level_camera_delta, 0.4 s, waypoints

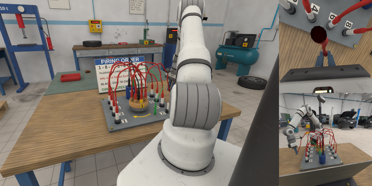R 217 388 940, -18 98 2, -70 -14 70, 13. Base. Camera 475, 0 40 91, 100 0 0

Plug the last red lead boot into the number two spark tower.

R485474413481536529487 B500500500
